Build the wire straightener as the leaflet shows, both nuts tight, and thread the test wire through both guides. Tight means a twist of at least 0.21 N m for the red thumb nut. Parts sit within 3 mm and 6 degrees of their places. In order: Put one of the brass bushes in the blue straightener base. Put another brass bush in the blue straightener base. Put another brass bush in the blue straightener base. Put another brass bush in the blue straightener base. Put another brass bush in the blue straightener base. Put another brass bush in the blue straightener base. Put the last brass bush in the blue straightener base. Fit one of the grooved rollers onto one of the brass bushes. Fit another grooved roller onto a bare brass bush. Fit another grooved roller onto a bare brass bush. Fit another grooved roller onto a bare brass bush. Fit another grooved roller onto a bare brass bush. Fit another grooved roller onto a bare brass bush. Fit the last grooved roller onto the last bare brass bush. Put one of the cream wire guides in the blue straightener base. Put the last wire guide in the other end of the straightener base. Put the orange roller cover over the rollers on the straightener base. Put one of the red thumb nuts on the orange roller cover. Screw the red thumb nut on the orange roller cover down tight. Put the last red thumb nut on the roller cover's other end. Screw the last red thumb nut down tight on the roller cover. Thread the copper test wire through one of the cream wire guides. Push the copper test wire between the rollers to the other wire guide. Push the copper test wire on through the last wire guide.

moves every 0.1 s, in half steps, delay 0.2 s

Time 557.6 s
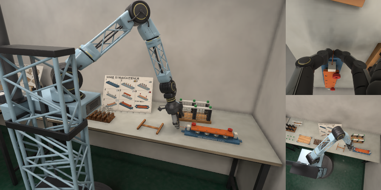C521 R556650506530595492526500597000t500488676i530625657m500510679r470622660e487480507

Ri500494505r500497502
Rt500504499i500493506m500494498r500495504
Ri500492506m500494498r500496503
R498500500i500492506
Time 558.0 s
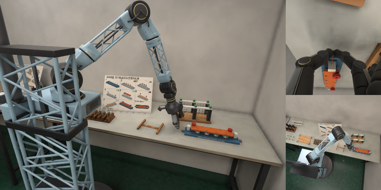C521 R556650506530595492526500597000t500488675i530619661m500510678r470615665e487480507

R496502500i500493505r500501499
R494502500i500493505
R494502500
R494502500
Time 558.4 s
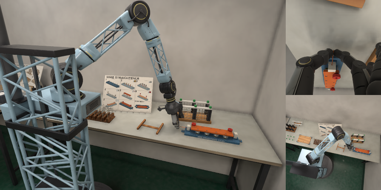C521 R556651506530595492526500597000t500488676i530611668m500510678r470611668e487480507

R494504502
R494502502
hold
hold
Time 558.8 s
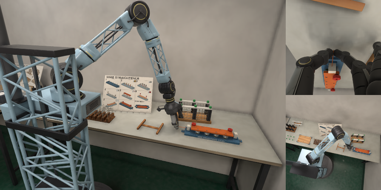C521 R554651507530595492526500597000t500488676i530607670m500510678r470610669e486480508

hold
R504500500
R506500500
R508500497
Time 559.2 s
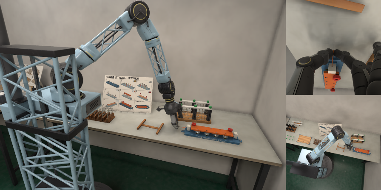C521 R554651507530595492526500597000t500488676i530607670m500510678r470610669e486480508

R508500497
R506500498
hold
hold
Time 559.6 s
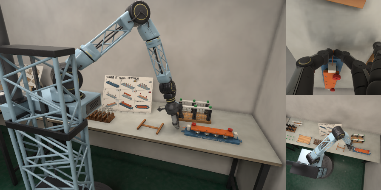C521 R556651506530595492526500597000t500488676i530607670m500510678r470610669e487480507

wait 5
R502500498
hold
R504500500
R504500500
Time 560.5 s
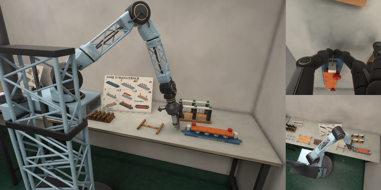C521 R556651506530595492526500597000t500488676i530607670m500510678r470610669e487480507

hold
hold
hold
R496500502
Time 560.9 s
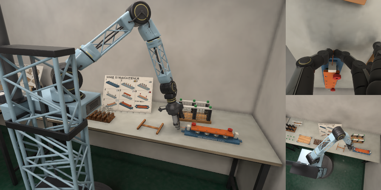C521 R557651506530595492526500597000t500488676i530607670m500510678r470610669e488481506

R494498502
R492498503
R492500503
R496500500
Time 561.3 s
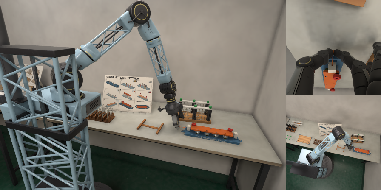C521 R556651506530595492526500597000t500488676i530607670m500510678r470610669e487480507

hold
hold
R502500500
hold
